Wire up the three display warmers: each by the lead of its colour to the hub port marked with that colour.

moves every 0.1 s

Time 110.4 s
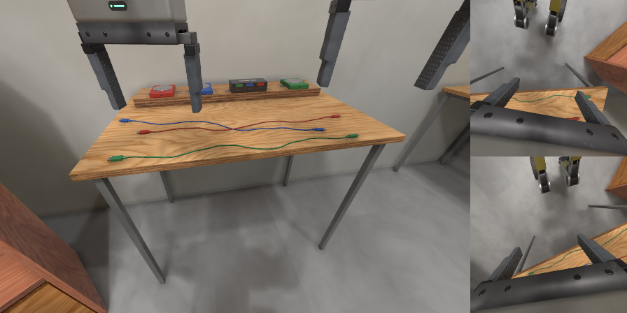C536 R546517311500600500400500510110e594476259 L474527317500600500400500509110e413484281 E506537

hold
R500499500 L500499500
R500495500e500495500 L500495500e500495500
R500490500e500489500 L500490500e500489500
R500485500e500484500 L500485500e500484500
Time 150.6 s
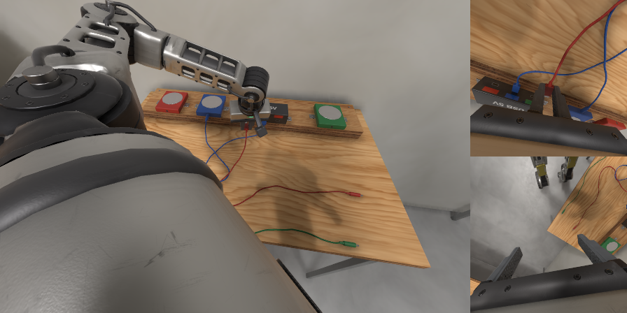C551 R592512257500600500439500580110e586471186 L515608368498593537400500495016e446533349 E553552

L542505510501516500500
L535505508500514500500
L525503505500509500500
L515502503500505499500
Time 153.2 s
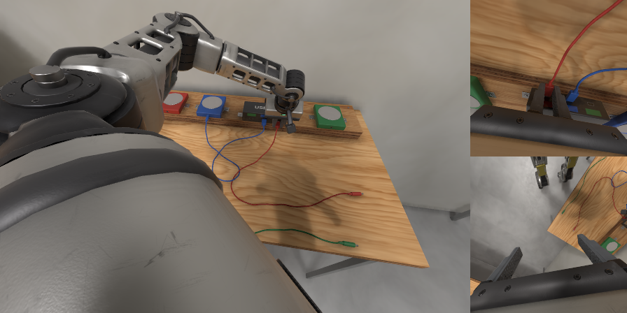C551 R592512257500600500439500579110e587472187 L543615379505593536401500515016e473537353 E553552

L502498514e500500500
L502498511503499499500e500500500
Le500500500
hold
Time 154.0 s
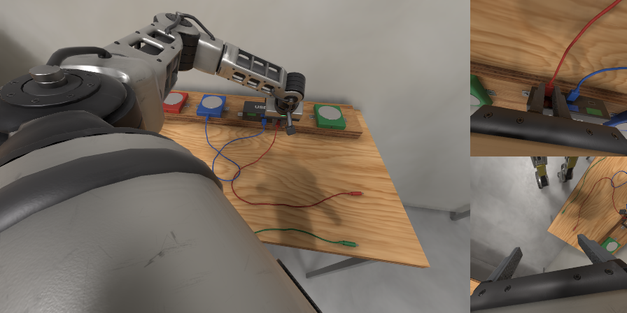C551 R592512257500600500439500580110e586472187 L543615380506591541401500515016e473537353 E553552

L501500511
L501498511497500500500
L501496511491500501500
L502496511494500501500
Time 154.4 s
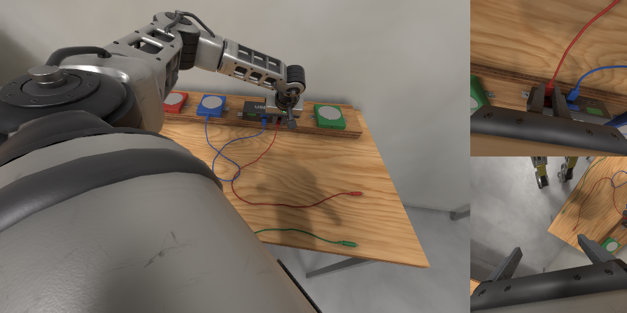C551 R592512257500600500439500580110e586472187 L543614380504595531401500515016e473537353 E553552

hold
L502498512506500498500
L502499513509500497500
L502499514508500498500
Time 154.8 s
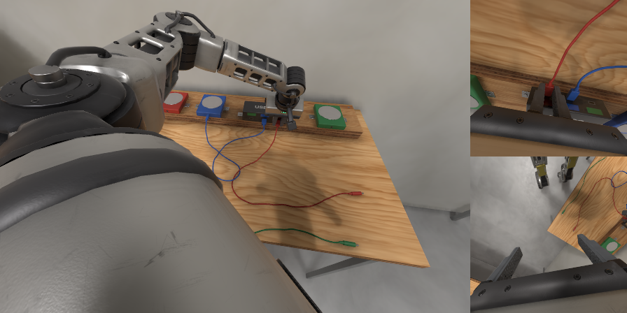C551 R592512257500600500439500580110e586472187 L543614380505594534401500515016e474537353 E553552

hold
L502498515505500499500
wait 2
L501499508
L500499503505500498522
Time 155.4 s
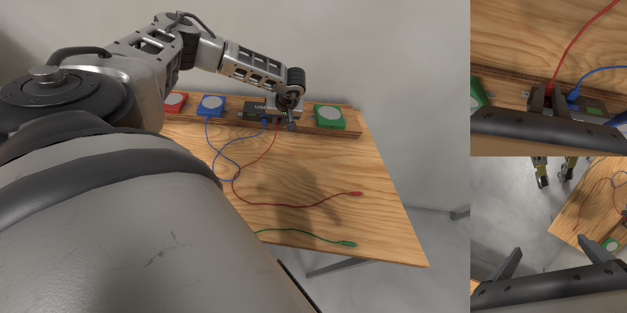C551 R592512257500600500439500580110e586472187 L543614380505593536401499515016e473537353 E553552

L500499502
hold
hold
L500499499
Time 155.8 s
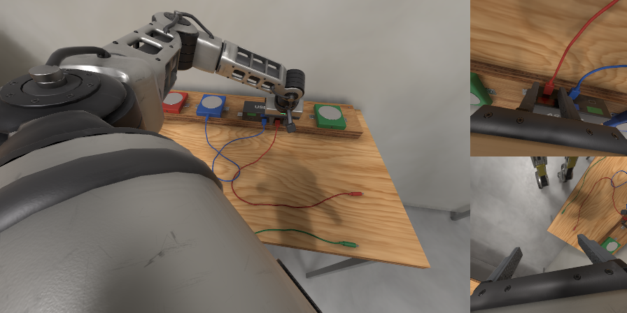C551 R592512257500600500439500580110e586472186 L543614380506592539401500515038e473537353 E553552

L501494496500501500500
L503487492500503501500
L510483484500509501500
L516483476499515501500
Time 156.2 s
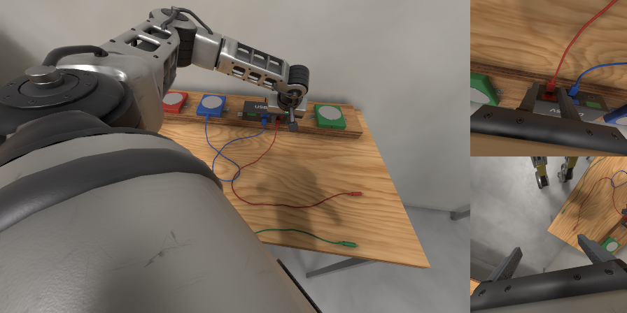C551 R592512257500600500439500580110e586472186 L545609376508592538402499521038e472535353 E553552

L520486472498518501500e509492500
Re500500500 L523489470498518502500e513492500
L524494470499518502500
L524496470499519502500
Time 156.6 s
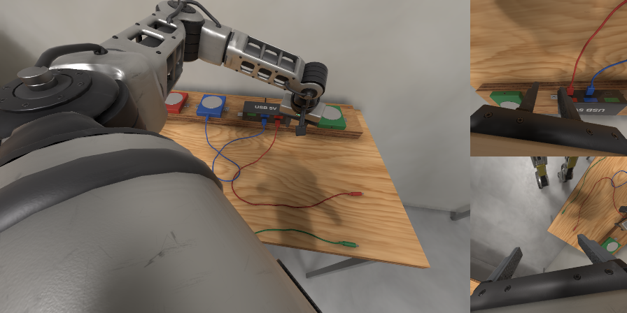C551 R592512257500600500439500580110e586472186 L554605363515593533412498547038e477533353 E553552

L525497470498518501500
L525499470498518501500
L525501470499518501500
L525502470499518501500
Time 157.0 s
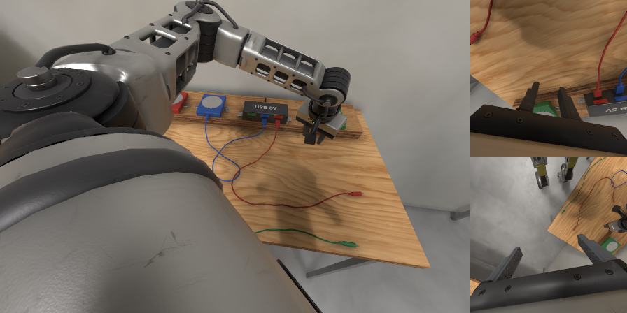C551 R592512257500600500439500580110e586471186 L566604350522594526429497570038e486533352 E553552

L524504471499518502500
L524504471498518502500
L524505470498518501500
L524507470499518501500
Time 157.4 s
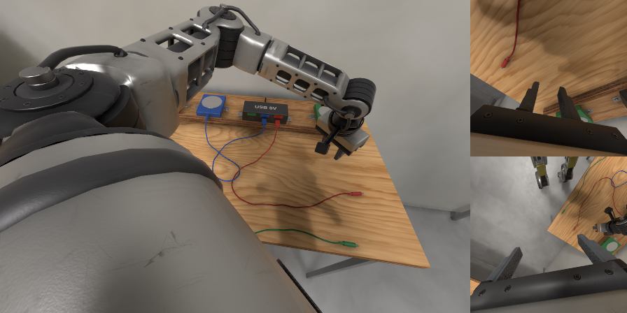C551 R592512257500600500439500580110e586471186 L575605338525595518448497586038e496534349 E553552

L524509471499518501500
L524510472498518501500
L523512472498518502500
L522513473499518501500
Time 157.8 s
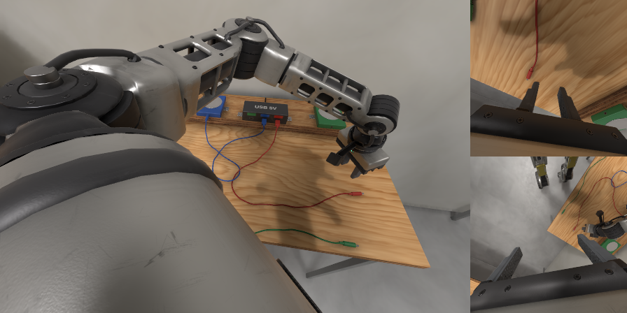C551 R592512257500600500439500580110e586471186 L587610324526596507477499597038e507538344 E553552

L519514476499516501500
L515515480499513501500
L510512487499510500500
L505508493500506500500
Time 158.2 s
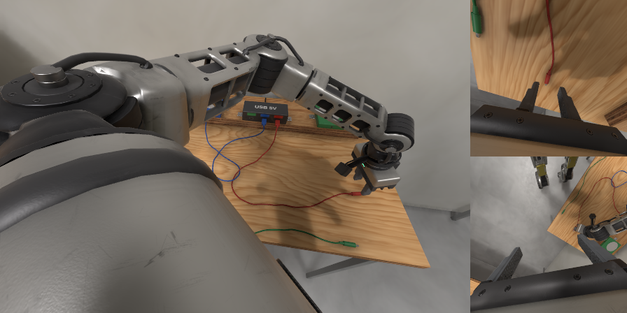C551 R592512257500600500439500580110e586471186 L594616315526597500498500600038e515542338 E553552

L502503498500502500500
hold
L500500500500500500500
hold
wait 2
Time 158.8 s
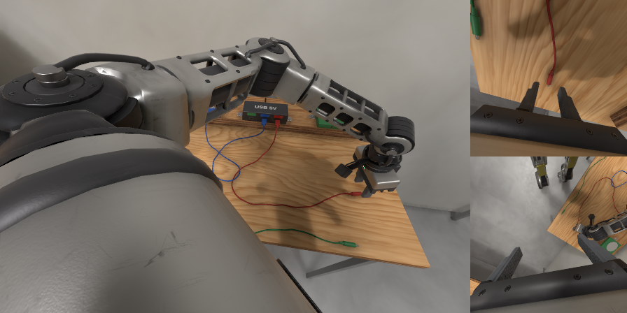C551 R592512257500600500439500580110e586472186 L595617314526597500501500600038e516542338 E553552

L499504501
L499509501
L499515501
L499517501
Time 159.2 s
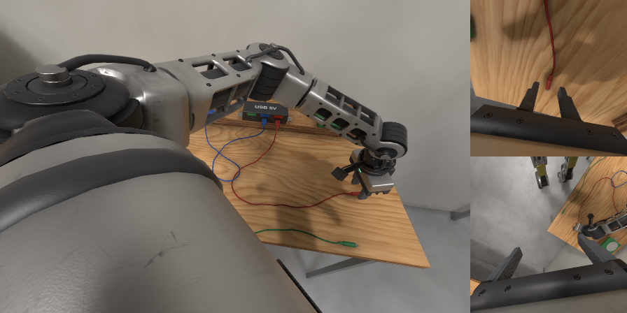C551 R592512257500600500439500580110e586472186 L594621315526597500500500600038e516544337 E553552

L500516501
L500513500
L500509499
L500505500
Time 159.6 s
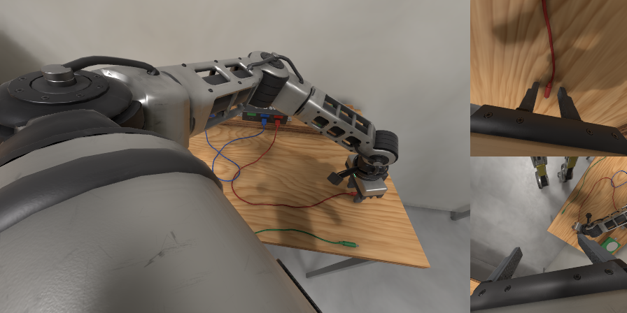C551 R592512257500600500439500580110e586472186 L594627315526597500500500600038e516547336 E553552

hold
hold
L500500500500500500462
hold
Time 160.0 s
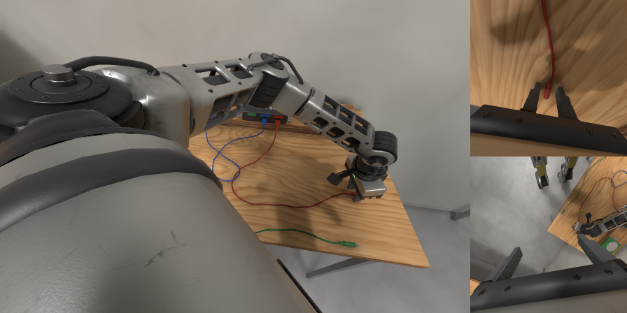C551 R592512257500600500439500580110e586472186 L594627315526597500500500600015e516548336 E553552

hold
hold
hold
hold
L498491501500499500500
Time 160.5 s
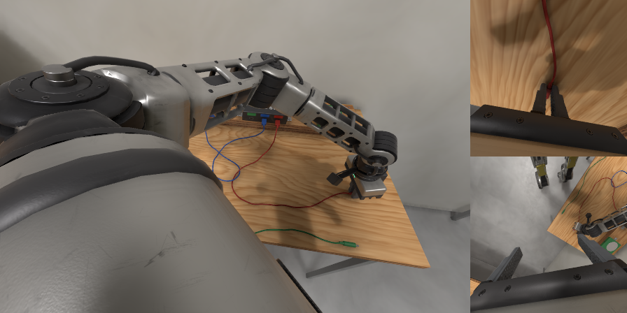C551 R592512257500600500439500580110e586472186 L594627315526597500500500600010e516548336 E553552

L493483503500498500500e493486509
L481477510500494500500
L469475516500489500500
L461478520500487500500
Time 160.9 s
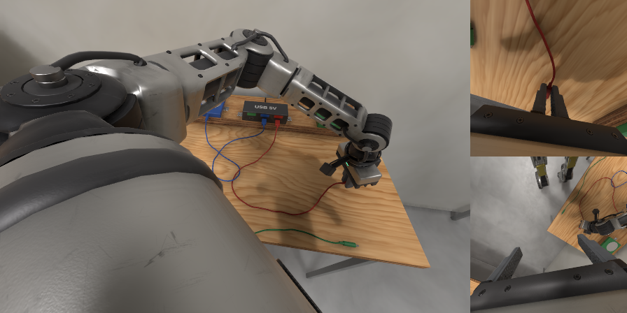C551 R592512257500600500439500580110e586472186 L584617320526596503488500599010e508541343 E553552

L457484521500487501500
L456488522500487501500
L456491522500487500500
L455493522500487500500
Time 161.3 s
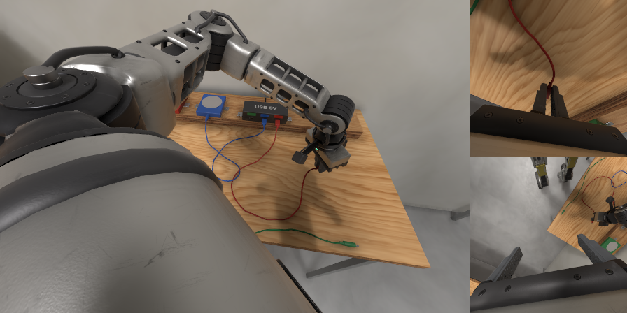C551 R592512257500600500439500580110e586472186 L567612328525596508471500596010e490536351 E553552

L454495523500487500500
L454496523500487500500
L455497522500487501500
L455498522500487501500
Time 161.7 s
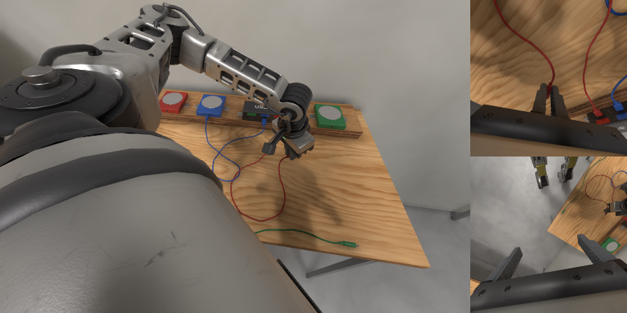C551 R592512257500600500439500580110e586472186 L544610339523596514450500587010e469534353 E553552

L454499522500487500500
L454499522500487500500
L454499523500487500500
L455500523500487500500
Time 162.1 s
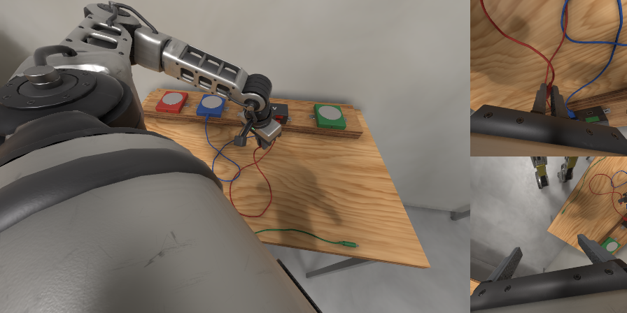C551 R592512257500600500439500580110e586472186 L523609349520596518433500575010e447533349 E553552

L455501522500487501500
L454501522500487501500
L454501522500487500500
L454502522500487500500
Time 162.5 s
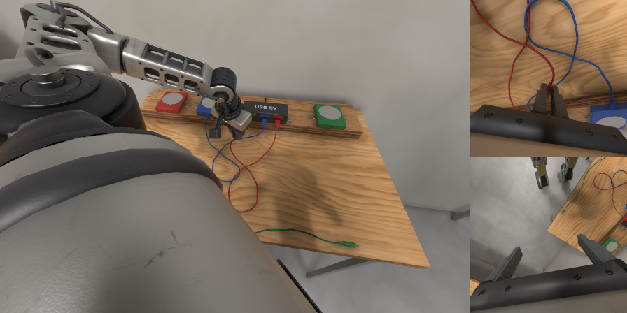C551 R592512257500600500439500580110e586472186 L502610359516596521420500560010e429531340 E553552

L454502523500487500500e470497476
Re499501500 L454502523501487500500e472499475
L454503522501487500500e477498476
L454503522500487500500e481497480
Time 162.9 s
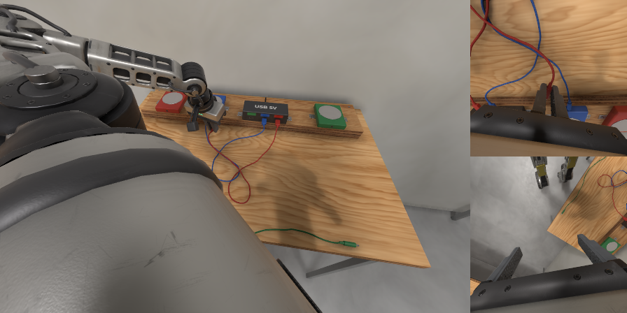C551 R592511257500600500439500579110e586471186 L482611369512596525409500543010e417530329 E553552

L454504522500487501500e484498482
L455504522500487501500e487499484
L455505521500487500500e488499485
L459505520501488500500e492499489
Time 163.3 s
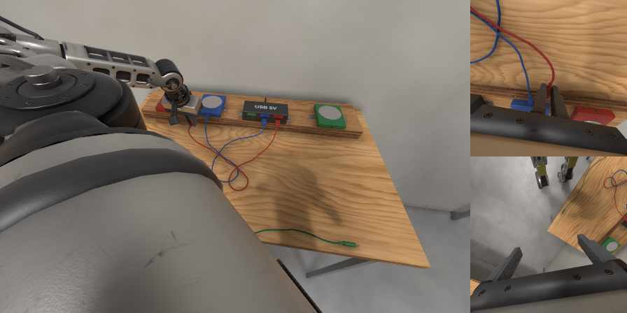C551 R592512257500600500439500580110e586471186 L462613379506596526403500524010e410529321 E553552

L465504517501490500500e494500492
L475503511500493500500
L485502507500496500500
L494501503
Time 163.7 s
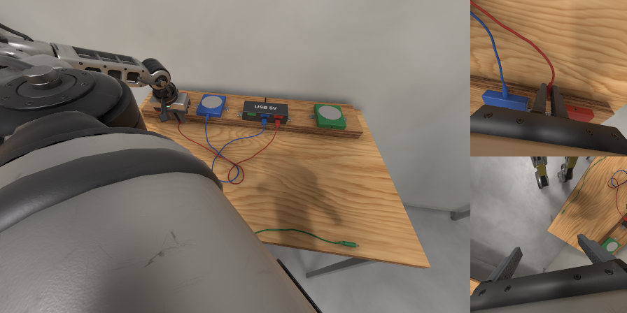C551 R592512257500600500439500580110e586471186 L452614383504596527401500514010e409529319 E553552

hold
L500500500
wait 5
L501500501
hold
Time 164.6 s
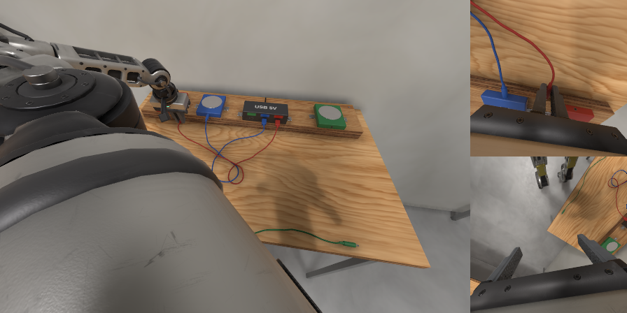C551 R592512257500600500439500580110e586471186 L452614383504596527401500515010e409529319 E553552

hold
hold
L495500501
L489500502
L482500503
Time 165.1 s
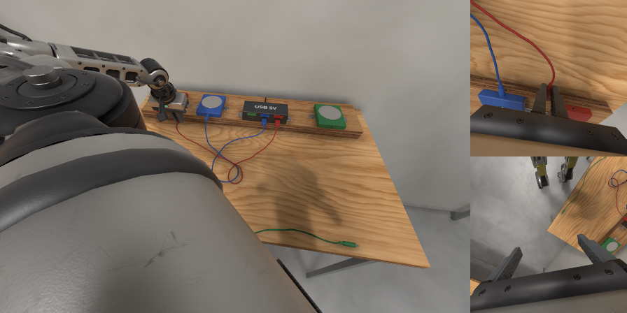C551 R592512257500600500439500580110e586471186 L451614384504596527401500515010e408529318 E553552

L478501504
L477501505
L477502505e496502494
L477503507e497504496
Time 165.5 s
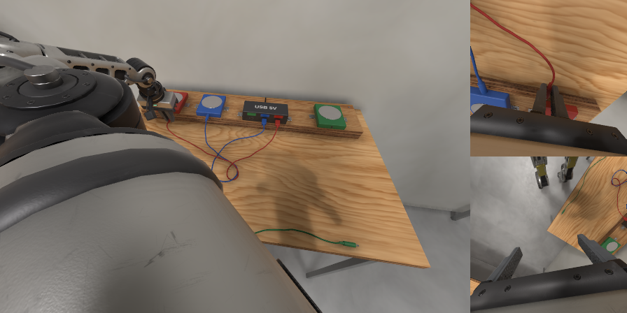C551 R592512257500600500439500580110e586471186 L441615386504596527401500515010e407529315 E553552

L479503509e499503499
L486502509e501502503
L493501509e504501505
L497500508e503501505
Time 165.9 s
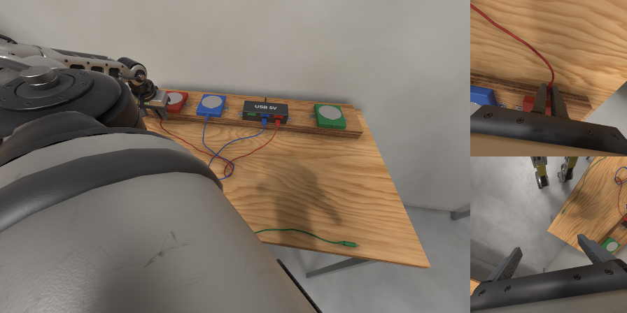C551 R592512257500600500439500580110e586471186 L433616390504596527401500515010e407529316 E553552

L499500507e503502505
L501500506
L501500506
L502500508
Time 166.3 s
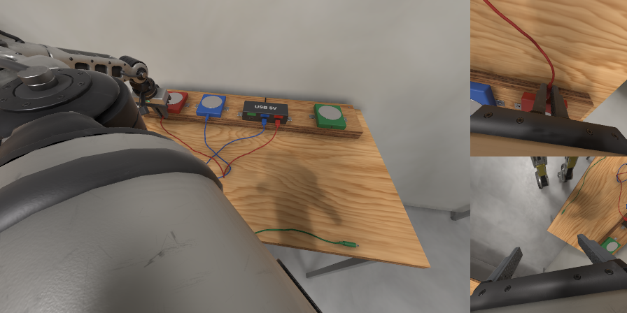C551 R592512257500600500439500580110e586471186 L433616393504596527401500515010e408530318 E553552

L502499510501500500500
L502498513
L503497515503500500500
L502497514
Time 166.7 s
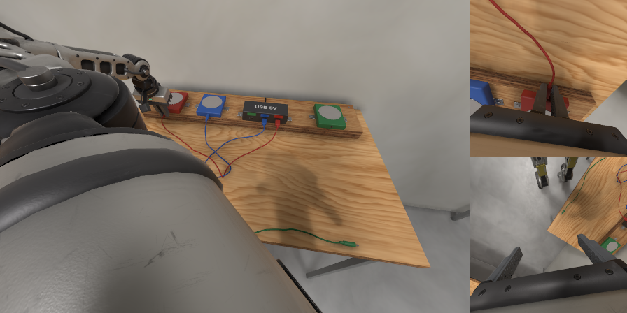C551 R592512257500600500439500580110e586471187 L434616395504597525401500515010e410530321 E553552

L502496512
hold
hold
L501498507
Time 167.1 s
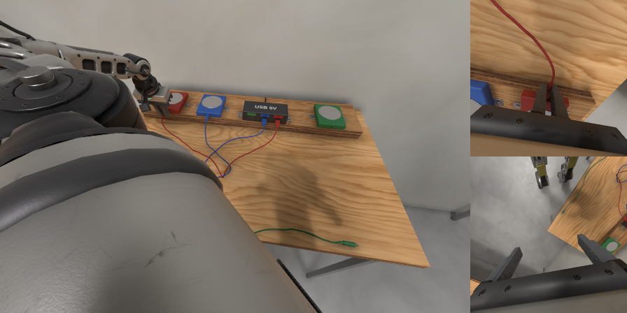C551 R592512257500600500439500580110e586471187 L434616395503597525401499515010e410530321 E553552

L501499503505499499527
L501499502
hold
L499500499
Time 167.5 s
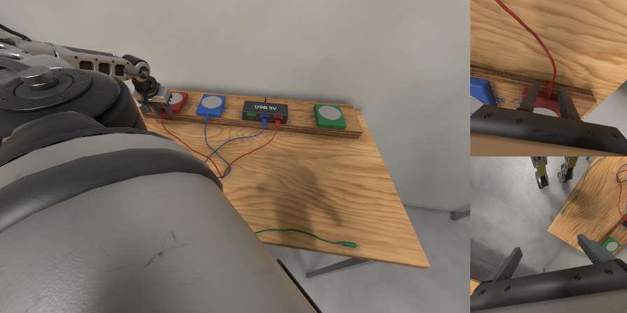C551 R592512257500600500439500580110e586471186 L434616395504596529401500514037e409530320 E553552

L499499499
L499493497
L500485495500501500500
L504476489e490498484
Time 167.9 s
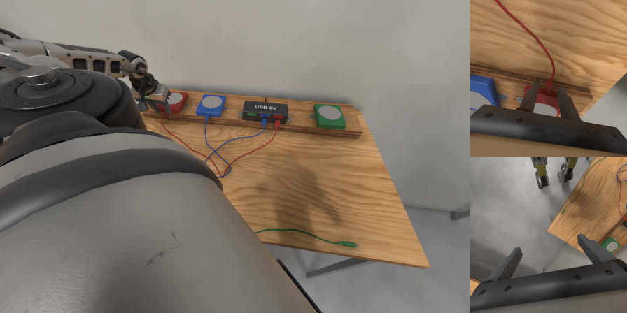C551 R592512257500600500439500580110e586471186 L434611393504596529401500515037e408529317 E553552

L507469483500501500500e488497479
L513470478
L518476475500501500500
L520485475
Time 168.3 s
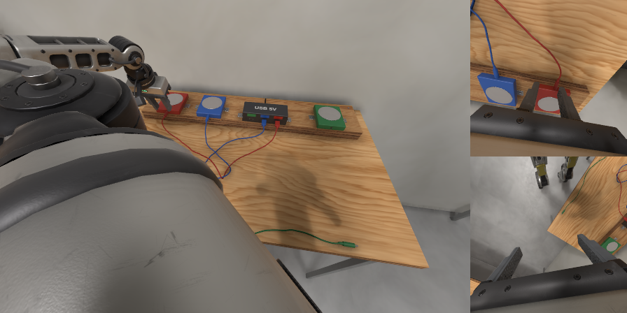C551 R592513257500600500439500580110e586472186 L440600384504596529401499516037e403528308 E553552

L519492477500501499500
L514496483e496500490
L508499490
L504500495
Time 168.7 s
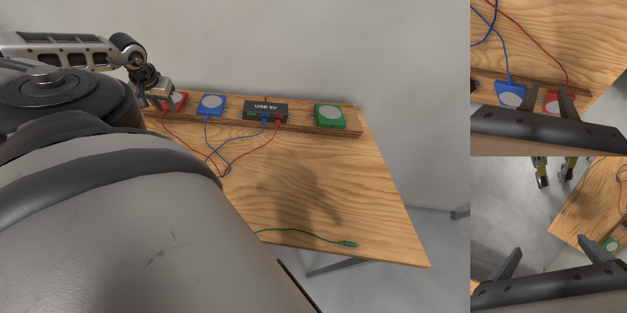C551 R592511257500600500439500580110e586471186 L446597377505595529401500517037e402525305 E553552

L501500499
hold
hold
B500500501
B500500508
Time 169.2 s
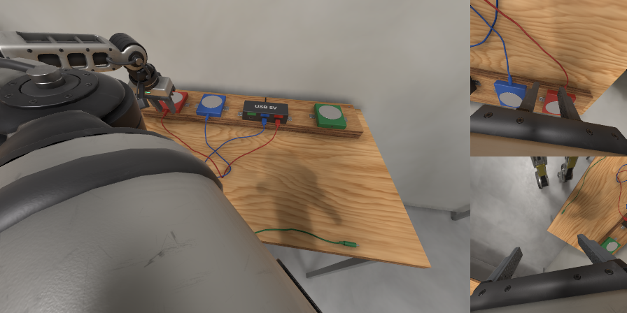C551 R592511257500600500439500580110e586471186 L446597377505596529401500517037e402525304 E553552

B502500520
L499500500 B504500535
B505500548
R500500501 L499500500 B506500558
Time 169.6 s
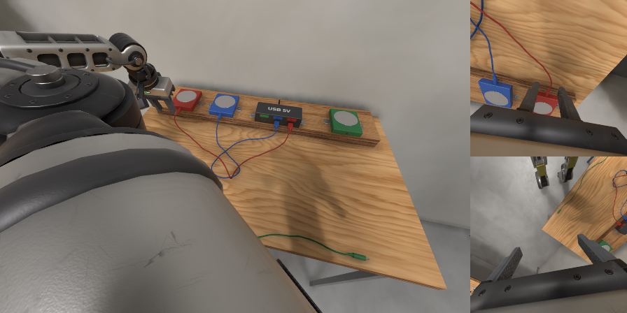C551 R592511257500600500439500580110e586471186 L445597377505596529401500517037e402525304 E553552

R499500501 B507501565
B507501570
B507500571
B507500569
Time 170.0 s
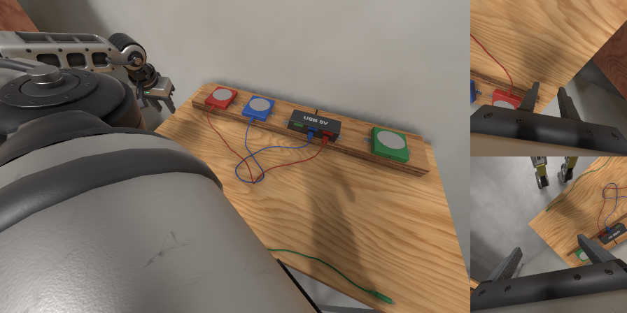C551 R592511257500600500439500580110e586471186 L445597377505596529401500517037e402525304 E553552

B507501564
B506501556
B504500546
B503500533
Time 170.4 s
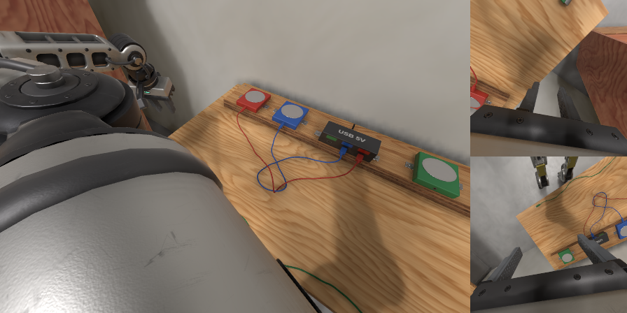C551 R592511257500600500439500580110e586471186 L445597377505596529401501517037e402525304 E553552

B502500519
R501500499 L501500500
L502500501
L501500500
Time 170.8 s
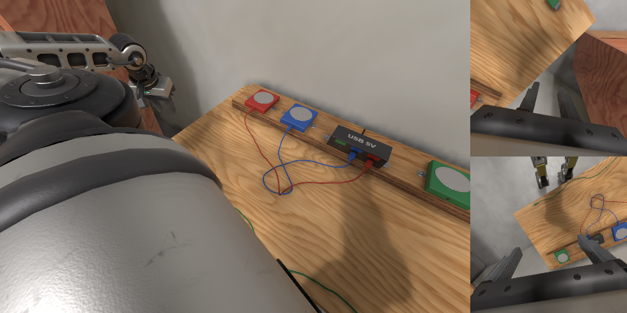C551 R592511257500600500439500580110e586471186 L446597377505596529401501517037e402525305 E553552

hold
hold
hold
hold
E486501
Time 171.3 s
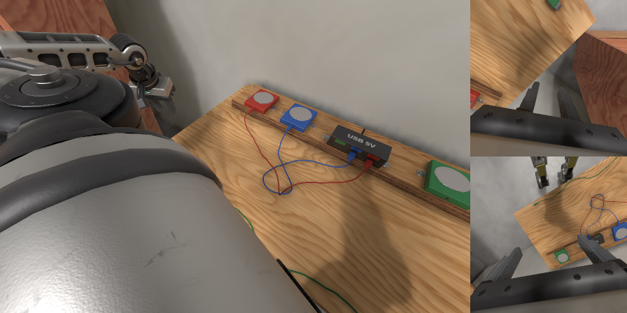C551 R592511257500600500439500579110e586471187 L445597377505596529401500516037e402525304 E553552

E459501
E425500
E398500
E387500
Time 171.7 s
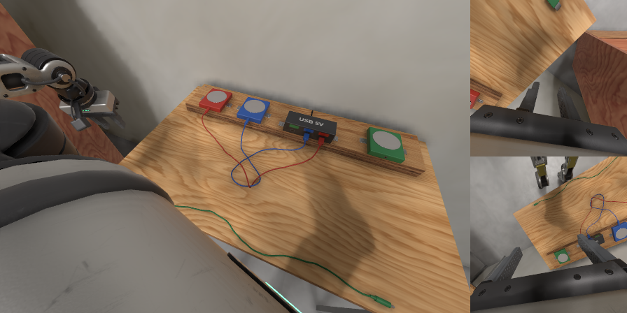C551 R580511284500600500417500556110e597471216 L402597350496596529401500484037e384525268 E534552

E396500
E423500
hold
hold
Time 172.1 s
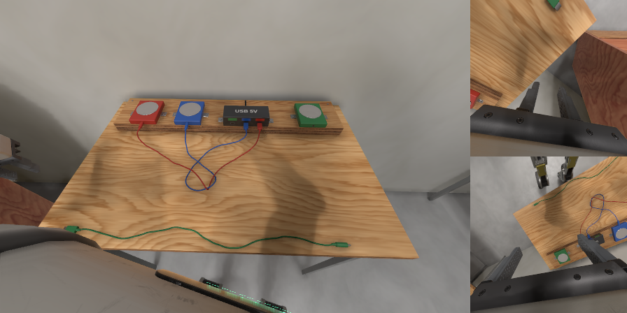C551 R559511306500600500404500526110e597471246 L370597312487596526411500453037e379525228 E515552

hold
hold
hold
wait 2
R501508497501503499490 L502501498500498500500
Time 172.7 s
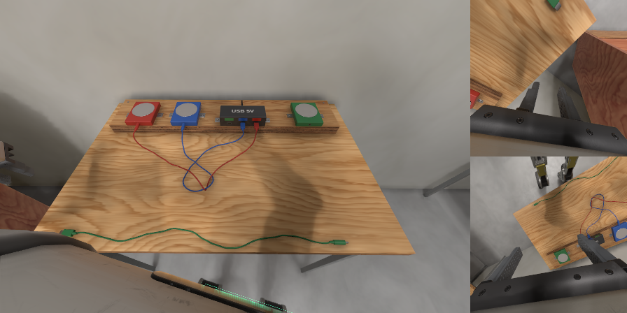C551 R559512306500600500403500526110e597471247 L369597311486596526412500452037e379525227 E515552

R503519493501507498480 L505502495500494500500
R505532489502512498500 L509503490500490500500
R506543487503516497490e519512494 L511504487500487500500
R505548486503517496500e522518500 L512504486500486499500
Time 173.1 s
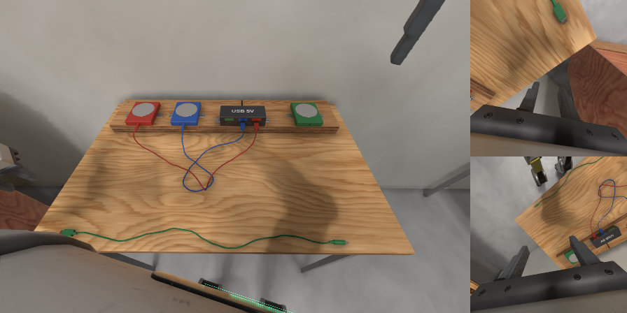C551 R561528301505600503411503545080e603474244 L374599306482596524421501438037e380524225 E515552

R505550487503517496490 L512505486499486499500
R505550487503518496500e512513502 L512506486499485500500
R504550487503518496490e510514506 L513506486500485500500
R505550488503518496500e505510509 L513506486500486499500
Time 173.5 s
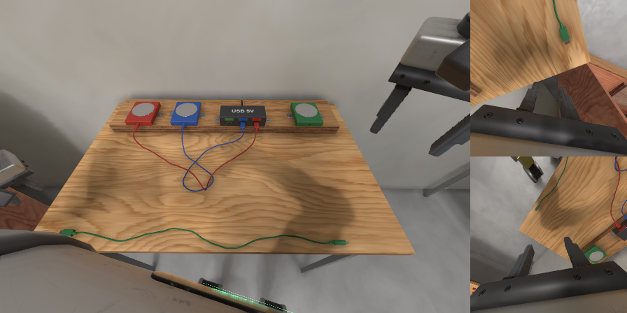C551 R563550295513599506426506567060e609481246 L379601300478596519437501422037e381524223 E515552

R505550489503518496491 L512506487499486499500
R504550489503518496500e502513518 L512508487499485499500e500504499
R504550489503518496490e505522524 L513509487500485499500e500506498
R505550488503519496500e506528527 L513509487500485500500e500505499
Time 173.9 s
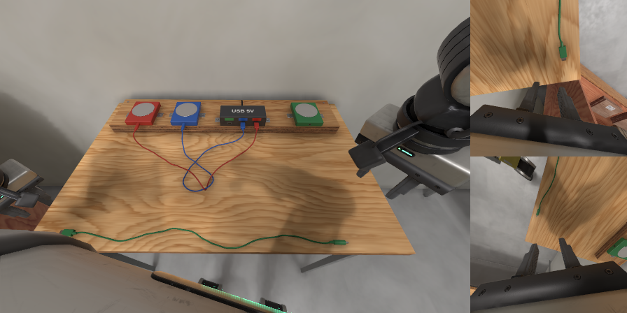C551 R565573290521598505448507585041e610487254 L385605294476596513456501410037e381526222 E515552

R505550488504519496496e505533528 L512510487499486500500
R504550489504518496500e505540528 L511511488499486499500
R504550489503518496500e505544526 L510512488500485499500
R505550489503518496500e502546523 L509513489500485500500
